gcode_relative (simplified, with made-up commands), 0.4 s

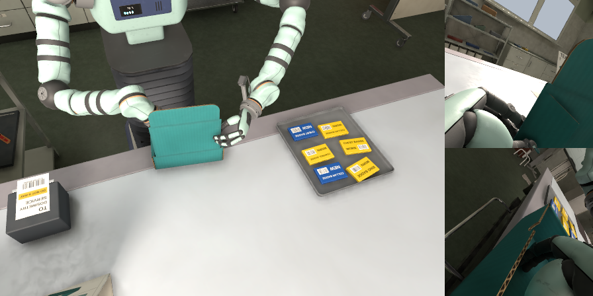R 492 -8 795, 18 -1 -98, 13 99 2, 61, tips 11 3 104, 17 77 105, 3 78 105. L 594 89 901, -6 -95 -31, -100 6 0, 4, tips 13 -29 104, 19 -45 105, 3 -46 105. Base. Camera 1071 -91 1541, -55 23 -81, 34 94 3

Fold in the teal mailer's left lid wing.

T1 G91 G1 X0.3 Y-0.1 Z0.7 A0.0 B0.0 C0.0 S63.9
T2 G91 G1 X-5.3 Y3.5 Z0.3 A0.0 B0.0 C0.0 S26.7
T2 M100 (thumb) 0.4 13.5 1.3
T2 M100 (index) 0.3 -16.2 0.6
T2 M100 (middle) -0.5 -15.7 0.5
